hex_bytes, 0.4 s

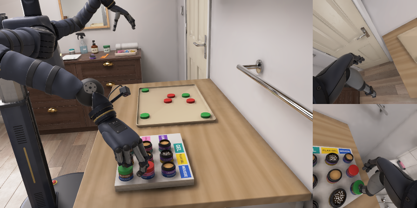R -85 400 547, 6 100 -4, 75 -7 -66, 47, tips 13 17 123, 24 79 125, 6 79 125, -10 40 66, -21 39 59. L -201 149 1553, 0 100 0, -95 0 -32, 96, tips 15 12 123, 21 -106 124, 4 -106 125, -13 -107 122, -28 -104 102. Base. Camera 467, -2 38 92, 100 6 0

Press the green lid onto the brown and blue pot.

7FD81774E80080080075F81E7E980E800800800800800800800800800800800800800800800800800800000800800800800800800800800800800800800800800800800800800
